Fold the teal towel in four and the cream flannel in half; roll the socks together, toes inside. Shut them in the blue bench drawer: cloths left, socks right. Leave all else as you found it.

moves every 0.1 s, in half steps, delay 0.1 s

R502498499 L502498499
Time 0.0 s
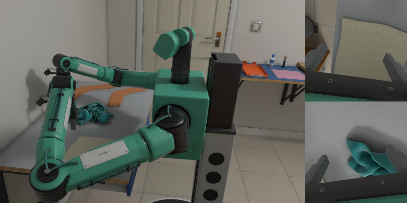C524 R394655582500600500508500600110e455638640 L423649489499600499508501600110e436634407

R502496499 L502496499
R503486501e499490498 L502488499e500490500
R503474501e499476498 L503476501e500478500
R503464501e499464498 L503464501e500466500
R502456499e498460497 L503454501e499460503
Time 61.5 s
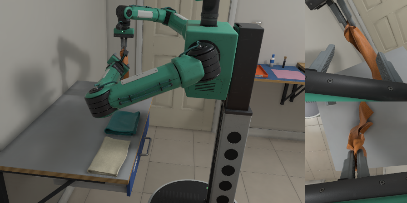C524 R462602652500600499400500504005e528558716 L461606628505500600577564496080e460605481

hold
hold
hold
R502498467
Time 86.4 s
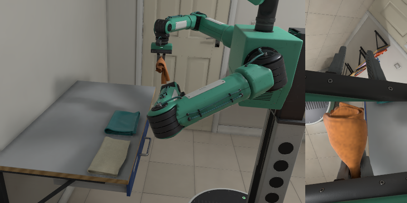C524 R515614619500600500400500505014e571560693 L545653580535566567481435573038e516605451

L475578466488560583500e475460538
L469574465484562583500
L462568465479560579500
L455562465473560578500
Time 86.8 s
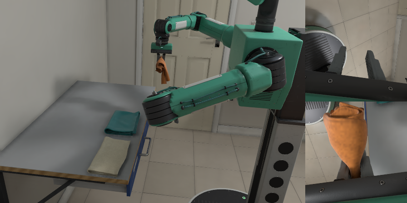C524 R515614619500600500400500505014e571560693 L540669573514585550550450571038e512598459

L448554462469560576500e479458565
L446546459464560575500e480454578
L443536459457558572500
L443528459450554572500
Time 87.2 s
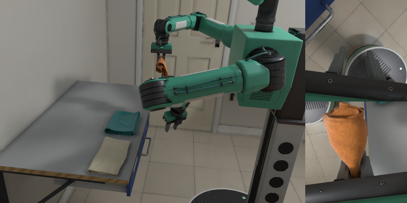C524 R515614619500600500400500505014e571560693 L529681566481593531590504543038e507590472

L442516457443550570500e499496580
L450506459443542562500e508536548
L471502471462524537500e508540516
Le504520502
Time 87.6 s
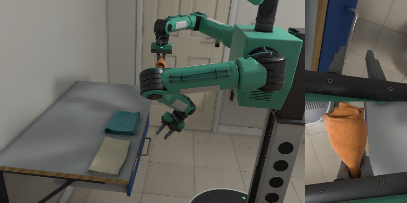C524 R515614619500600500400500505014e571560693 L517685558445583510583556497038e507589487

L501500494497500502500
hold
hold
hold
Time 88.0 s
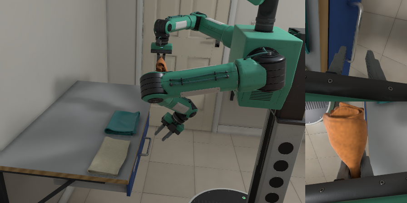C524 R515614619500600500400500505014e571560693 L516685556440580507579560490038e507592487

hold
hold
L502500499
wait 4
L483524500e505522489
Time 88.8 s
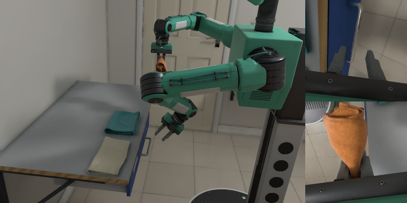C524 R515614619500600500400500505014e571560693 L516686556440580507579560491038e507592487

L465548502e512552475
L455560501e513554477
L456558503500500500495e515550483
L462550504e513540491
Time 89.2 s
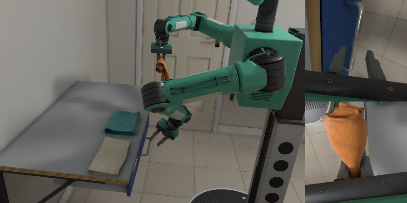C524 R515614619500600500400500505014e571560693 L508696557440580506579560491038e509599484

L472542502502500499489
L481528501
L493514500501500502493e507520493
L506506498e506518491
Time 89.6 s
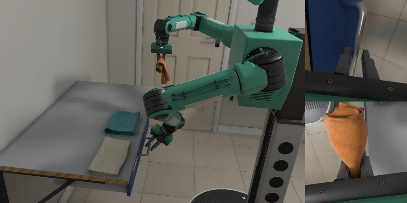C524 R515614619500600500400500505014e571560693 L503703558440580506580560491016e511606483

R502500496 L519504497
R504514492 L540502492
R508530487501502502500 L561502490
R512542482 L586502488e511524505
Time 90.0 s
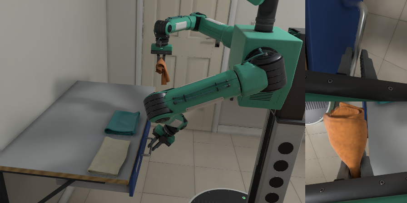C524 R516616618500600500400500505014e571560693 L507704557440579507579561491017e512609482

R513548479499502503500 L605502487e513530513
R512552478499502503500 L618502486e518538517
R514552478499502503500 L618504486499502496500e521542517
R514552478499504503500 L618504486499502491500e522540519
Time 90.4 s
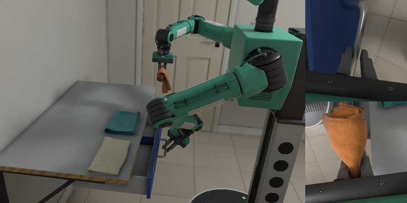C524 R518626614498600500400498507014e569564692 L527703555439579507579561491017e515615484

R513552479 L620504485498500489500e525544519
R512552478501502502500 L623504485497500488500e528546520
R512552478502502503500 L623504485498502487500e531548520
R513550479501504504500 L620504485498502487500e535550520
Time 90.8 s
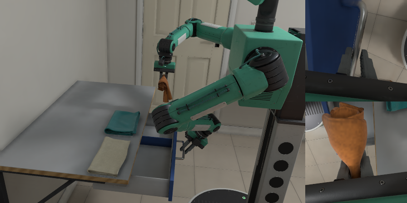C524 R520638610497600500400497509014e566569691 L550704552444583506582556491017e520624487

R513550479 L618504486498500487500e539552522
R511546481499502503500 L611504486498500489500e540550524
R509542482 L604502486499500491500e541546521
R508524490501502502500 L586502488498502494500e537538519
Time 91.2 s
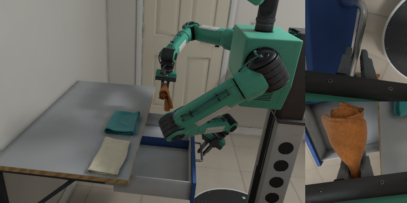C524 R522649607495600501401495511014e563574688 L572704550450586505586551491016e528634492

R504510495 L568500490e530530516
L542500494
hold
hold
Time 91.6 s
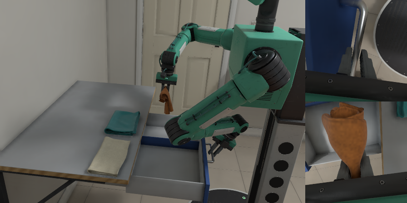C524 R523651606495600501401495511014e562576688 L583704549451587505587549490016e534640496

hold
hold
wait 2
R525538498499500503500 L503498498500500500510
R547580498 L505496497500500500516
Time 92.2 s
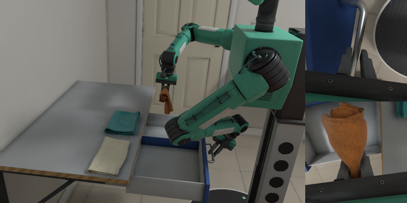C524 R523651606495600501401494512014e562576688 L583704549451587505587549490016e534641496

R558602500501500504500 L511486498
R552598499501500504500e510550501 L515474497501500497500
R545596496501500504500e505546497 L516462492499500488500
R537592494 L515454483497500478500
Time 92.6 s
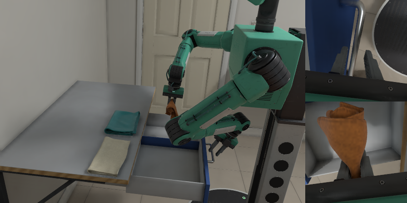C524 R534672606492600501401492511014e564586688 L585701548453588505588547490032e535641496

R530590494 L508454473495500460500
R528588495 L504456466494500444500e452452407
R533576495499500498500 L494452463493500435500
R537564494499500496500 L486448461493500435500
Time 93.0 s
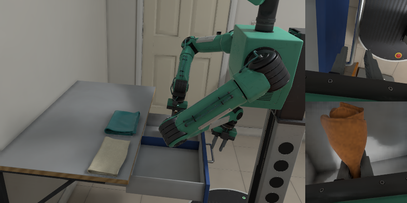C524 R540691605492600502401492511014e565596686 L586691543483598501598517488032e528635484

R543552493498500494500 L466444460493498435500
R546544493499500491500 L444442463493498440500
R544538494498500489500 L418444468498498461500
R540534495499500484500 L402452472
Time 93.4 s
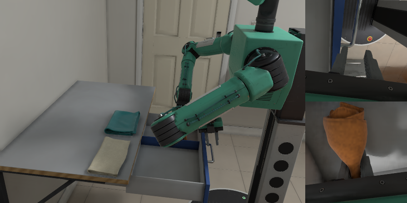C524 R549702604498600500401497511014e566604684 L578680535526597496596474489032e520619459

R532526498497500471500e480502485 L393460473502500503500
R523516499496500455500 L390464475502500513500
R513508498495500446500 L388466481501500516500
R512504497494500444500 L388468488501500516508e494442473
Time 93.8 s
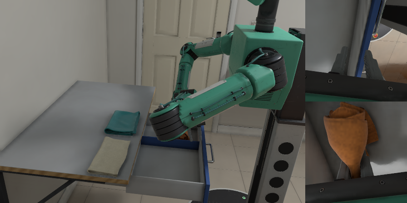C524 R554708604522598498403522511014e563605681 L555671530523597498597476489032e518604445

R512502497494500444500 L390468501501500512500
R511500498495500450500 L391466518500500507509
R508500497496500469500 L394468528
L391468532501500504507
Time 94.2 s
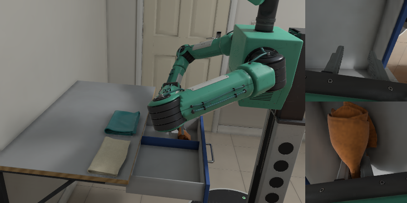C524 R556708604555583494417555510013e557607675 L532664532517599498598483489047e517594442

L393468534
L394468533501500504507e480472538
L393468531
L392470529499500503503
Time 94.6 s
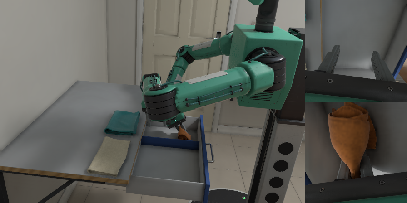C524 R556708603557582494418557509013e557608674 L510658539515599498598484488061e513589448

L393480531
L391490532
L390500530e485500563
L391508528e484500573
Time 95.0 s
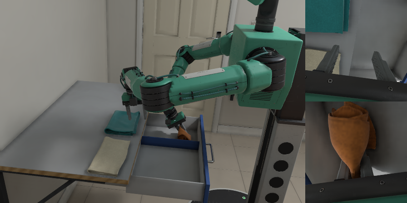C524 R556708603557582494418557509013e557608674 L487654545516599498598484488064e509586458

L390510526500502500500e487504581
L390512526e489506594
R502500499 L389512529500500500500
L397512526500500500500
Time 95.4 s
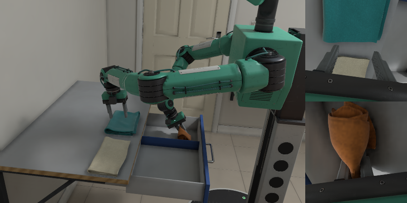C524 R556708603557582494418557509013e557608675 L463656551517599498598483488064e506586474

L436508516
L479504505
hold
hold
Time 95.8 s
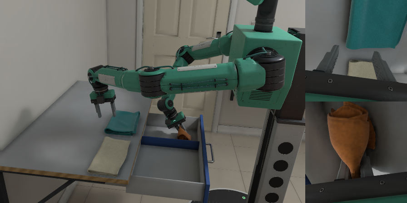C524 R556709603557582493418557509013e557609674 L452658555518598498598482487064e507588490

hold
hold
R504492499500500500510
R509486499502500499524
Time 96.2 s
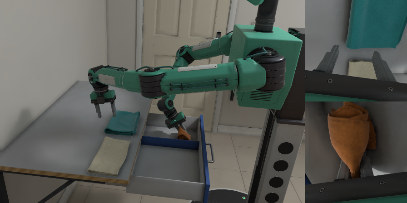C524 R556708603557582493418557509013e557609674 L452658554517598498598483488064e507588490

R509480499
R503476498500500500507
R493464500
R484452501500500500507
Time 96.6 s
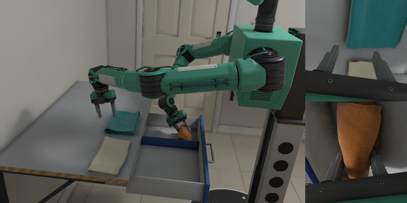C524 R557704603557582494418557510044e557607676 L452658554517598498598483488064e507588490

R475444502
R469438501501500502503e490464507
R459430503502500513500e495454513
R447422504503500529500e499440520
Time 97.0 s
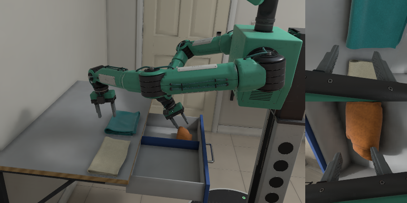C524 R551693604555583494418556510054e557601678 L452658554517598498598483488064e507588490

R437416506505500543500
R430412506505500547500
R420418503505500543500
R412430499503500534504
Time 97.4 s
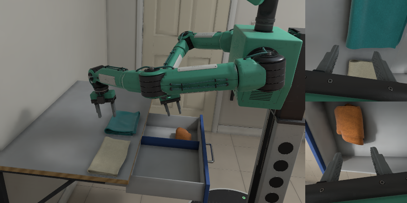C524 R537675606528596497405529511054e558588683 L452658554517598498598483488064e507588490

R403444495502500518500
R396452493502500506504e461476471
R395460491e452476460
R395462491500500500503
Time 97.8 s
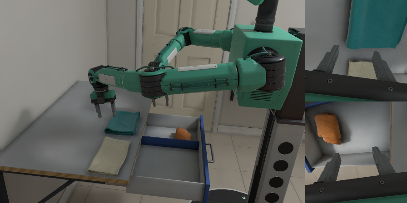C524 R516664605517598498402518512061e555581681 L452658554517598498598483488064e507588490

R395466491
R392470490
R390484490501502502500
R388494488e446506430
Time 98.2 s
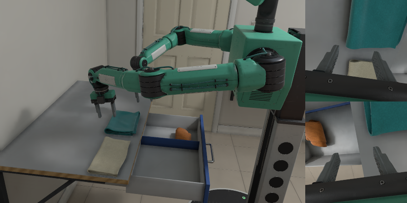C524 R493658604518598498402518512064e545578672 L452658554517599498598483488064e507588489

R388502491e447506425
R388504491e450512418
R388508491e450520408
R397506490e453520401
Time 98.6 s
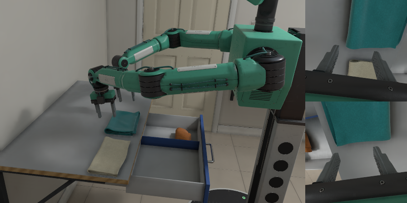C524 R469658602518598498402518512064e534580658 L452658554517598498598483488064e507588489

R435506493
R477500498
hold
hold
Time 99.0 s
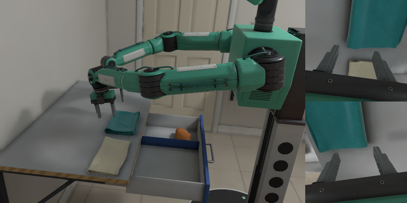C524 R458659601518598498402518512064e528582645 L452658554517598498598483488064e507588489

hold
hold
R502500499
R500500500
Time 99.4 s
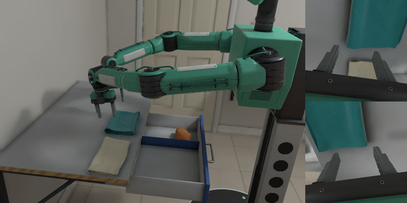C524 R458659602517598498402517512064e528582645 L452658554517598498598483488064e507588489

hold
hold
hold
R506528491 L509528503500498500500
R509558482500498500500 L517556508
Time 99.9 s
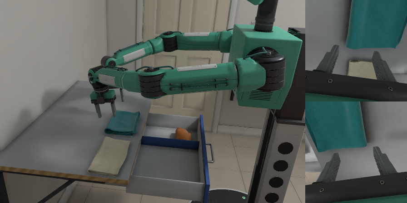C524 R457659602517599498402517512064e528582645 L452658554517598498598483488064e507588489

R510572479500496500500 L520570508500496500500
R508564483 L516564506
R506558491501498502500e495532472 L513560501
R506548494 L510548501
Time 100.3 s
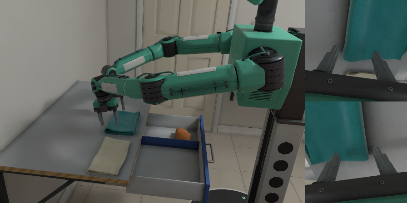C524 R459673599517598498402517511064e528590641 L454671556517598498598482490064e508595492

R502526496 L506526501
L503508501
hold
hold
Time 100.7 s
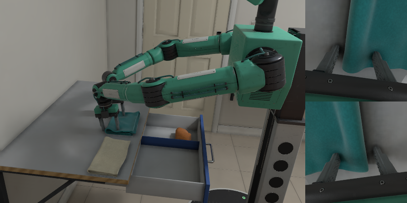C524 R459679598517599499402517510064e528593638 L455678556517598498598483490064e510599494

hold
R503502498 L503502498
R503504498
hold
L503504498
hold
R504504499500500500489 L503504498500500500489
R509504499 L508502497
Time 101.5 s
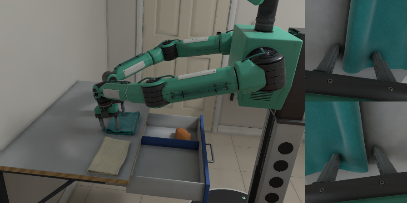C524 R459679598517599499402517510064e528593638 L455678556517598498598483490064e510599494

R513502498499500498482 L512502497500498500488
R515500497 L515500497
R516502499499500498490 L515502497499500498490
R516502499499500496500 L518502498498500494500
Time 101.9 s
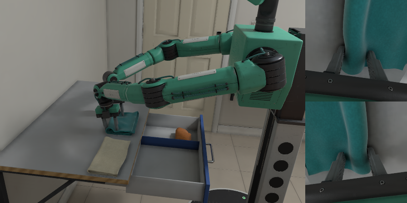C524 R460679598518598498402518510043e528593639 L457678556518598498598482490043e510599492

R517502500499500491490 L517502496499500491490
R518502498500500486490 L517502496498500487490
R516502499499500481490 L515502497498500482490
R516502499499500481490 L515500497499500481490
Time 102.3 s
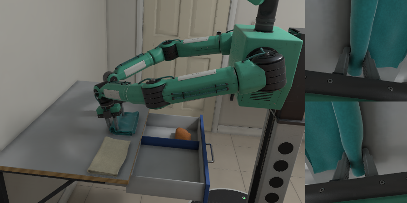C524 R463679597524597498403524509024e528594639 L460677556524597497597476490024e510600493

R516502499500500486491 L515500497499500484491
R512502499499500491491 L512500497499500491491
R507502500501500497492 L509500496498500497492
R507502500500500500493 L508502497500500500492
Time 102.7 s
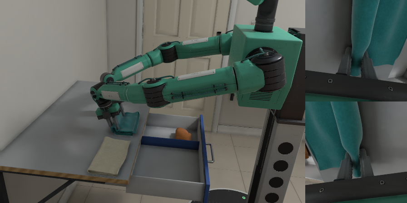C524 R465678597534594497406534509014e527595634 L462677556534594497594466490017e511601498

R506504501500500500494 L505502497500500500492
R506504501500500500494
hold
hold
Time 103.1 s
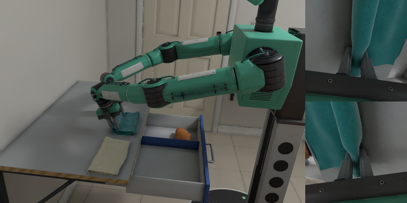C524 R465678597534594496406534509013e527595635 L462677556534594497594466490016e511601498

R509474499502500511500 L508470494499498510500
R516442494503500519500 L515438490501498519500
R525420488503500522500e515444569 L524418482503498522500
R537418480502500521500e516444559 L535416477502498518500
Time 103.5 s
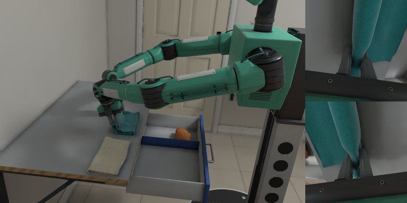C524 R466673597528596498404528509012e529591642 L463672555527596497596473491016e509598489

R549418472501500516500e517448551 L544416468503498515500
R557420467502500513500e516454542 L554420462502500513500
R565428461501500512500e512460533 L562428456501500512500e503458418
R570438458501502512500e512468525 L569436451501500509500
